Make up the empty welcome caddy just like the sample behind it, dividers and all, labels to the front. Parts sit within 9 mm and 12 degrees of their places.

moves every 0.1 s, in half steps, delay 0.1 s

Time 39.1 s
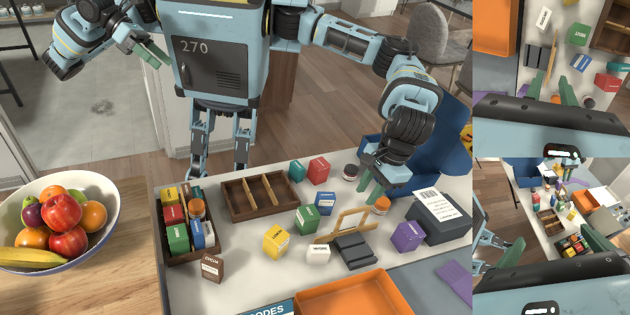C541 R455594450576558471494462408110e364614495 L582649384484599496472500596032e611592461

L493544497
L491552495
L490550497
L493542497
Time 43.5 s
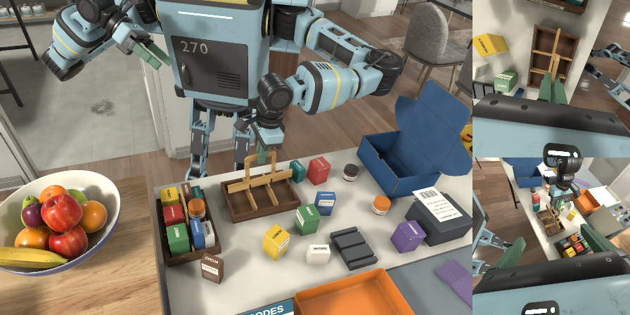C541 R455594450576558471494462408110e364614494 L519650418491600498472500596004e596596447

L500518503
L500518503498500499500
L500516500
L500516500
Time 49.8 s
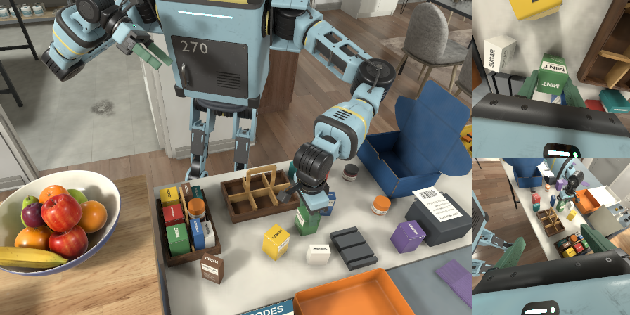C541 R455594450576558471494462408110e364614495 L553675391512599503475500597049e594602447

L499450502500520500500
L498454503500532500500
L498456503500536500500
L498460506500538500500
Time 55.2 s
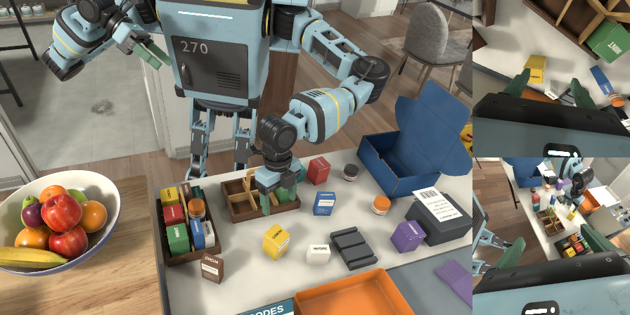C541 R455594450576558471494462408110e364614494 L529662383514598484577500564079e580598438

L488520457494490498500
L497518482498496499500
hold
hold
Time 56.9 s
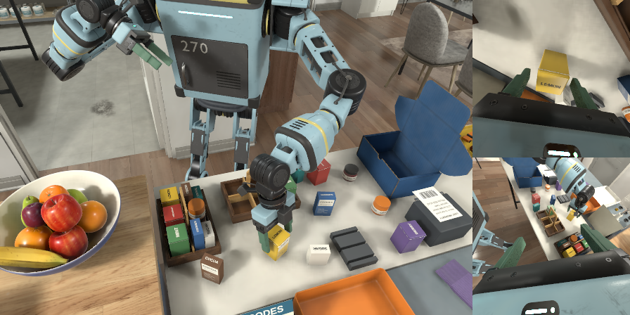C541 R455594450576558471494462408110e364614495 L530678372516597482572501570078e572605436

L500500500500500500460
L500500500500500500460
L500500500500500500490
L500500500500500500490
L500500500500500500490
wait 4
L499482502500498500500
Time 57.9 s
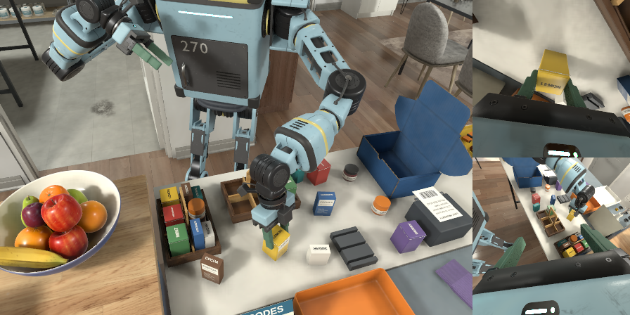C541 R455594450576558471494462408110e364614495 L530678372516597482572501570049e572605436

L499466502500492500500
L500462503500480500500
L498468506502470501500
L497474507502466501500
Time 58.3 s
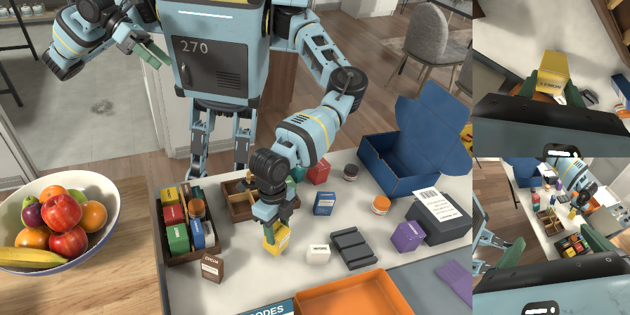C541 R455594450576558471494462408110e364614495 L530672373518597484564501577049e572602436

L497480507500464500500
L495482509500462500500
L495482509500462500500
L494484511500464500500
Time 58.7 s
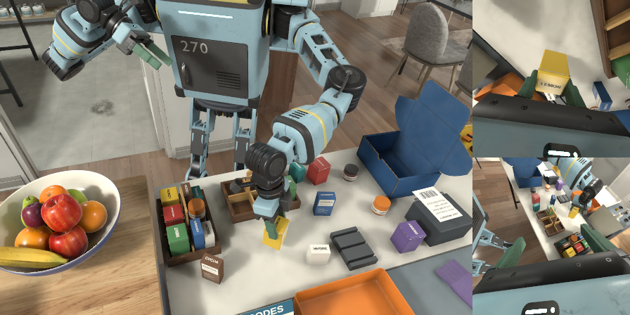C541 R455594450576558471494462408110e364614495 L529667375522597490540501592049e570601435

L494486513500464500500
L493486515500464500500
L492486514502464501500
L492488514502462501500
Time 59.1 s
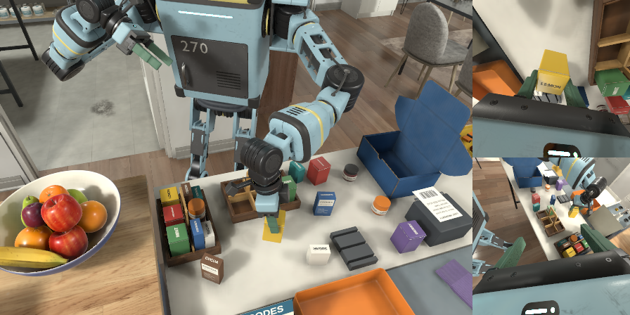C541 R455594450576558471494462408110e364614495 L527664378524597496513501599049e568600434

L490488515500462500500
L489490517500464500500
L489490517500464500500
L489492517500464500500
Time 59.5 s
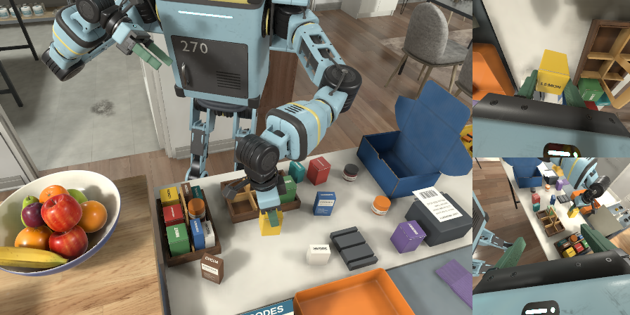C541 R455594450576558471494462408110e364614495 L525661381524597503484501599049e566600433

L489494517502464501500
L489494517502464501500
L488494518500462500500
L488496518500462500500
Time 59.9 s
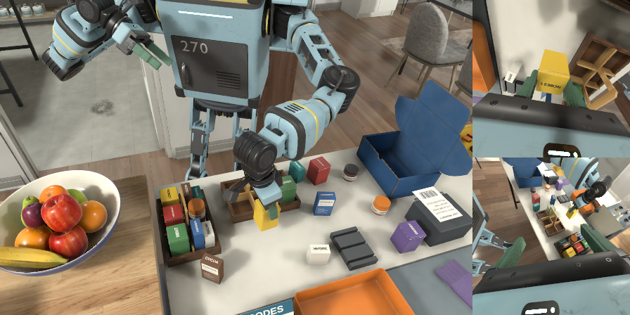C541 R455594450576558471494462408110e364614495 L523660384522597509460500592049e566601433

L488496518500464500500
L488496518500464500500
L489496517500464500500
L489496517502464501500
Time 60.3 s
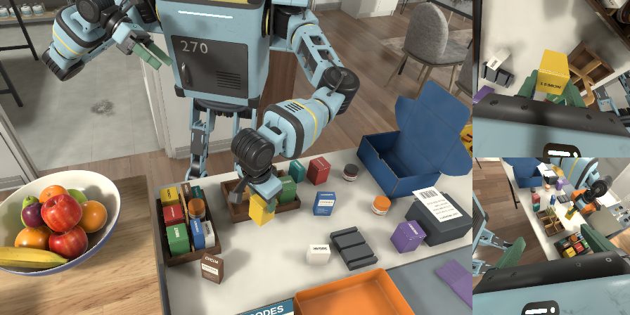C541 R455594450576558471494462408110e364614495 L520659389518597515433501574049e566602434

L486496517502464501500
L486498517500462500500
L486500517500462500500
L486498517500464500500
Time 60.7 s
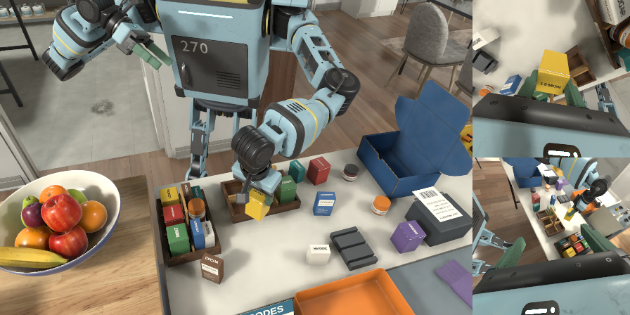C541 R455594450576558471494462408110e364614495 L517658393513597520415501552049e567604434

L486498517500464500500
L486500517499464502500
L486500517499464502500
L486500517502464501500
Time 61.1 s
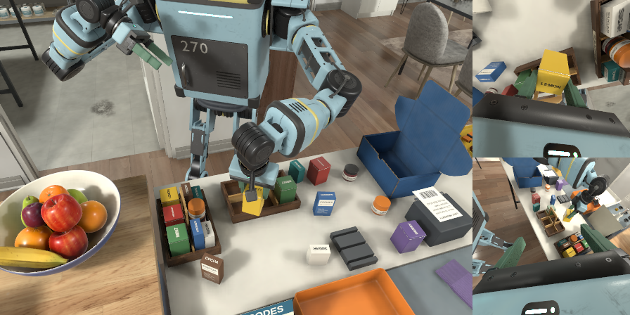C541 R455594450576558471494462408110e364614495 L514658396506597522404500526049e569605435

L486500517502462501500
L486502517500462500500
L488502516500464500500
L488504516500464500500
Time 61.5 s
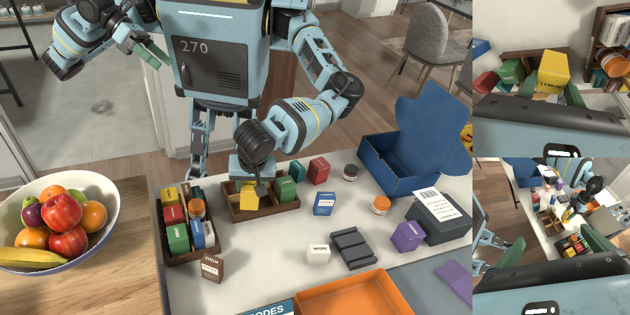C541 R455594450576558471494462408110e364614495 L511658400500597523400500498049e571607437

L486508517500466500500
L488514516502474501500
L490518512502482501500
L494512508
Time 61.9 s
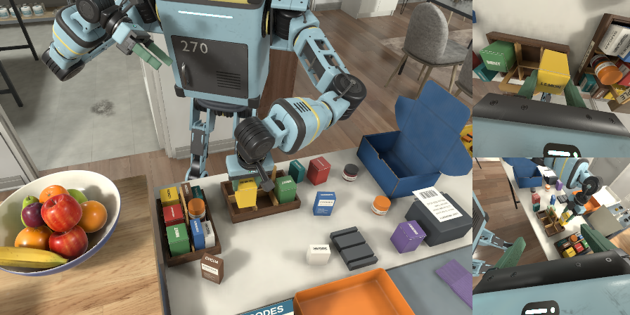C541 R455594450576558471494462408110e364614495 L509660403495597523403500477049e573609438

hold
hold
hold
L497512510498498499500
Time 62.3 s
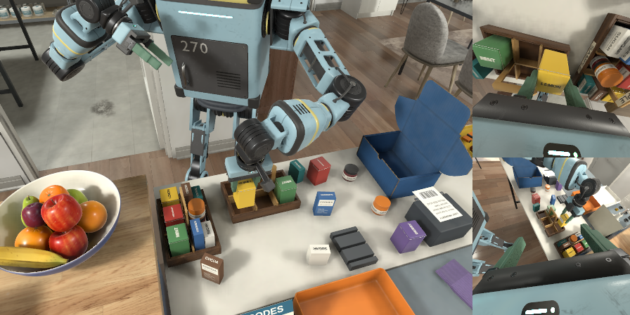C541 R455594450576558471494462408110e364614495 L508662404494597523404500473049e573610438

L495524519497498498500
L496536517497500498500
L497542510
L498540506
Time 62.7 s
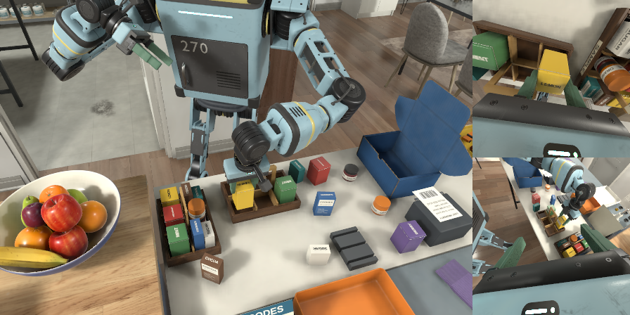C541 R455594450576558471494462408110e364614495 L507669408495598521404501472049e573613439

L499534502
L500526500
L500520500
L500512500
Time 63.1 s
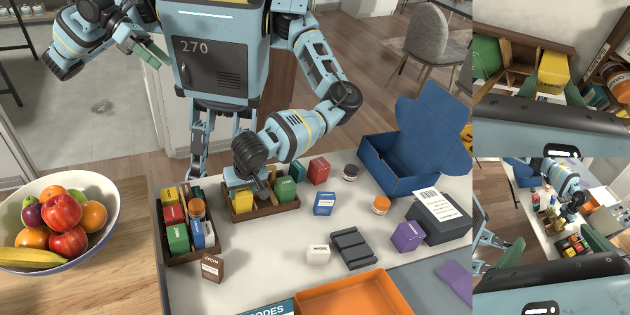C541 R455594450576558471494462408110e364614495 L507675408495598521404501472049e573616440

hold
hold
hold
L500504500499500502510
L500504500497500500507
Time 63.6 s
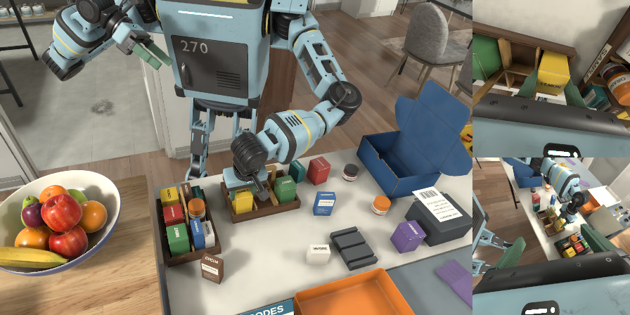C541 R455594450576558471494462408110e364614495 L507675408495598522404501472049e572616440

hold
hold
L500496500
L500480500
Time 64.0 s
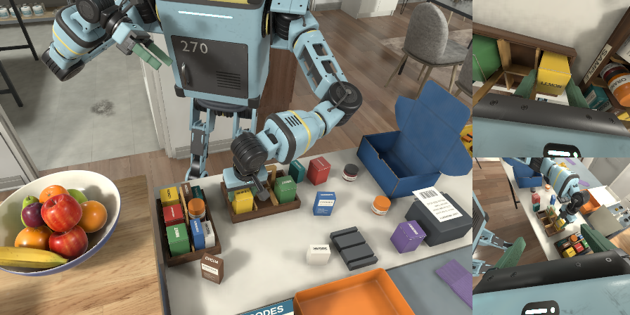C541 R455594450576558471494462408110e364614495 L507676408495598520404501472056e573616440

L506460499500498500500
L527444498500496500500
L553440494497492498500
L579458491489484494500e566466520
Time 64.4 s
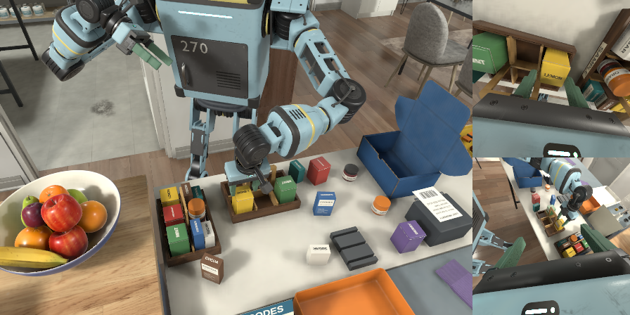C541 R455594450576558471494462408110e364614495 L511666408495598520405501470056e579611441

L596482489483478492503
L597494488479476494500
L591496488475476496503
L589500492473476496500
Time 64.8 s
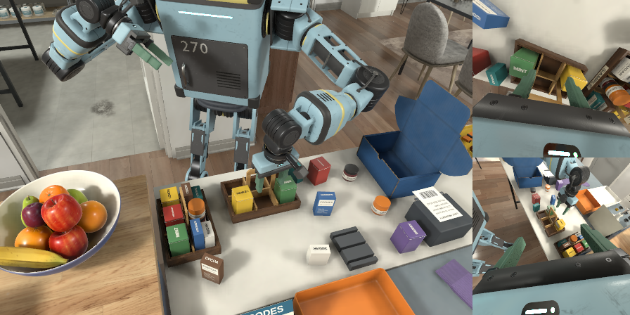C541 R455594450576558471494462408110e364614495 L531662405497600505411500454062e596606450

L588500496473476496504
L592498504474474497500
L595498512477474500504
L598500525484474500500
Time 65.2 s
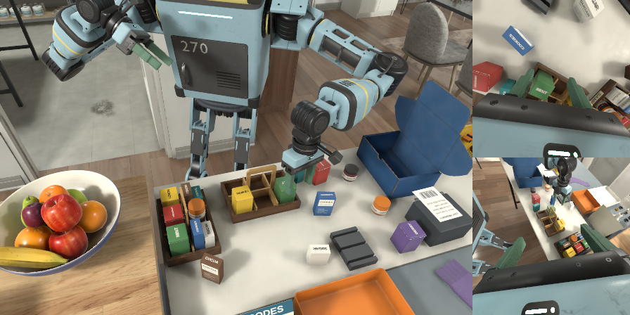C541 R455594450576558471494462408110e364614495 L551662405501599484421491439070e612600465

L599500536490472500503
L594500549498472499500
L587502561507472501500
L579502571513470500500
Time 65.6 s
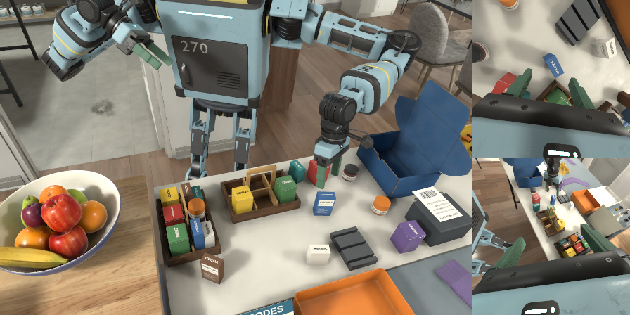C541 R455594450576558471494462408110e364614495 L570662412505598479434487426073e621593478

L576504578517470498500
L572510583515472497500
L568516582512472497500
L562532573507474498500e510466554
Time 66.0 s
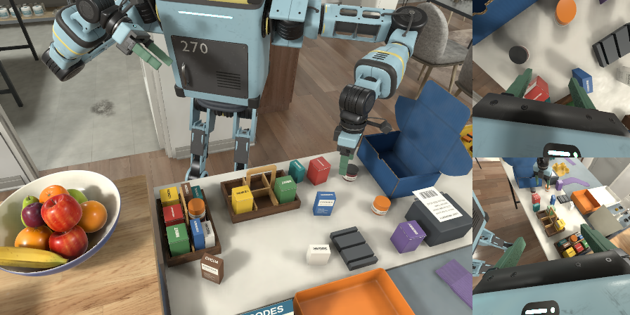C541 R455594450576558471494462408110e364614495 L589663432510599492455497411073e627579495

L554546561502480497500
L536548539500488497500
L516546518
L505526504500498500500
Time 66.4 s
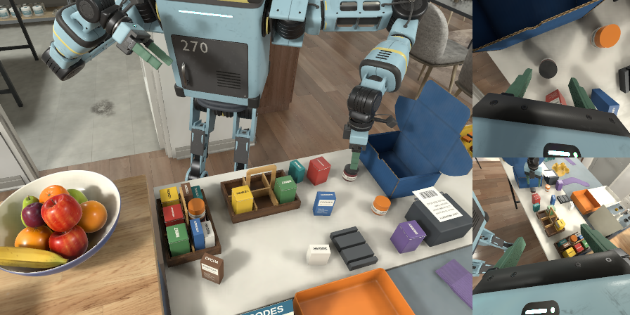C541 R455594450576558471494462408110e364614495 L599673443512599495467499406073e627576500

hold
hold
hold
hold
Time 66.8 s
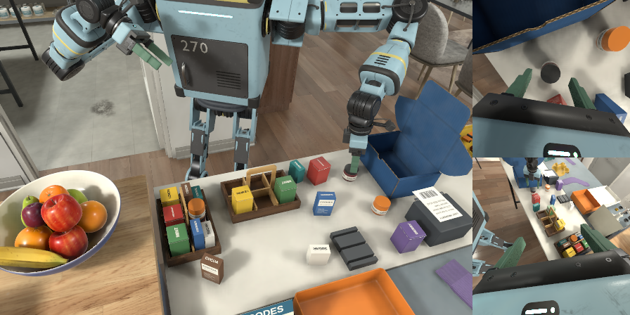C541 R455594450576558471494462408110e364614495 L599675443512599495467499405073e627577499

hold
L498500499
hold
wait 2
L496508502
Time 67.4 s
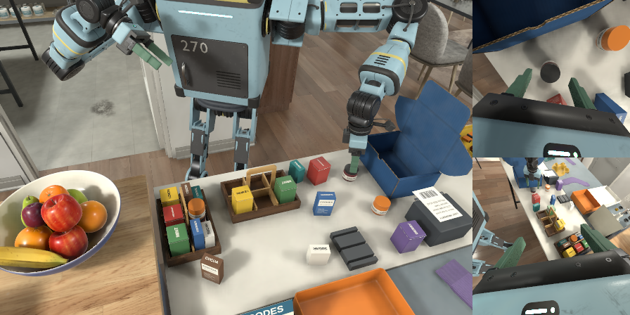C541 R455594450576558471494462408110e364614495 L599675443512599495467499405073e627577499

L493518505502500501500
L498528503
L503534500
L503530500
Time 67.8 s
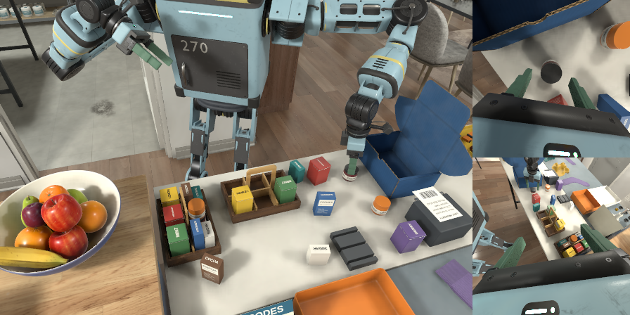C541 R455594450576558471494462408110e364614495 L598679443511599496467500405073e627579496

L501520498
L501510498
hold
hold
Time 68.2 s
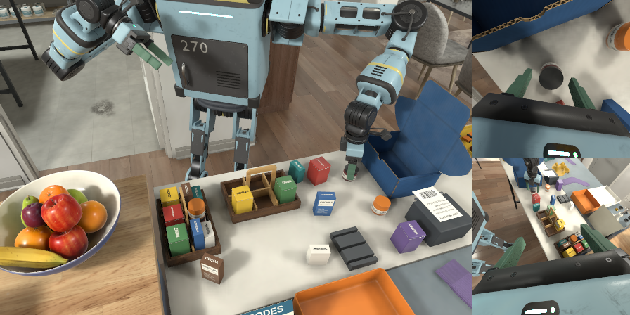C541 R455594450576558471494462408110e364614495 L598683443511599496467500405073e627580495

L500500500500500500460
L500500500500500500460
L500500500500500500460
L500500500500500500460
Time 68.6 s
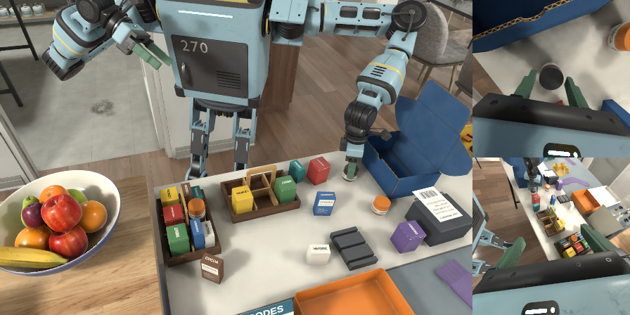C541 R455594450576558471494462408110e364614495 L598683443511599496467500405044e627580495

L500500500500500500490
L500500500500500500490
L500500500500500500490
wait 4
L500478500
L500452500500502500500
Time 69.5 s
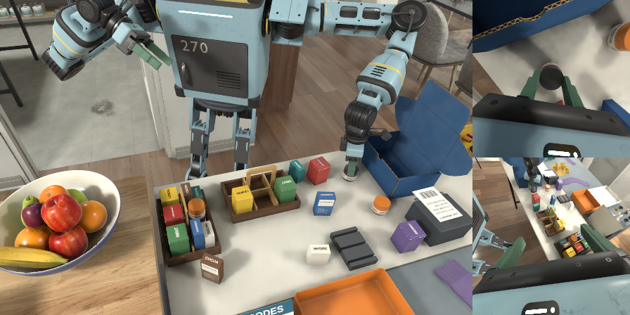C541 R455594450576558471494462408110e364614495 L598681443511599496467500405043e627580496

L500424500500504500500
L498404499500506500500
L497392498500510500500
L494390495497514500500e498472547
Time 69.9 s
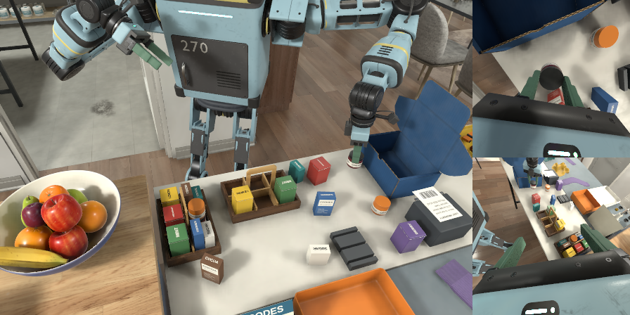C541 R455594450576558471494462408110e364614495 L598661443511599495462499407043e627571505

L491392493494518501500e498480544
L488392490494518501500e498484537
L486390486492518501500e498488529
L481396482490518500500e499496517
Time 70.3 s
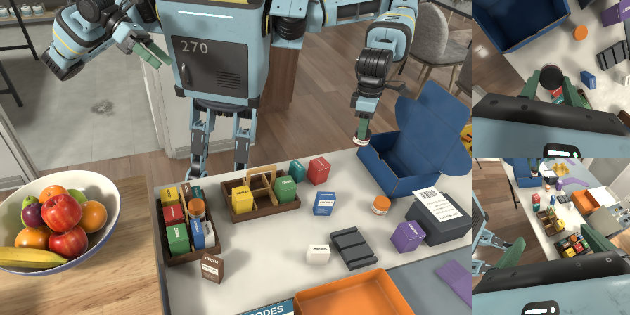C541 R455594450576558471494462408110e364614495 L595637441510599488450495413043e627568513

L474396474490518500500
L467400468490518500500
L454414458491518498500
L440430447491518498500
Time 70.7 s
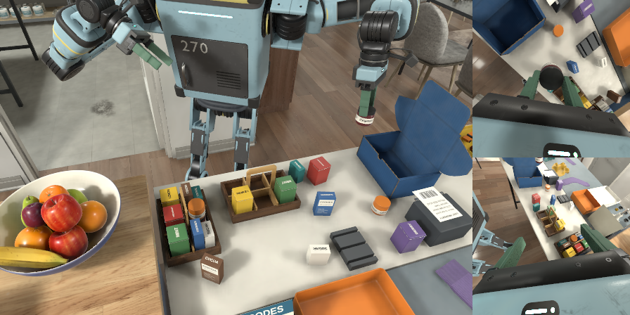C541 R455594450576558471494462408110e364614495 L588615434508597479438489422043e627570508

L426460436491518498500
L416484433494518498500
L405498442497518498500
L398502457498516496500e444568371
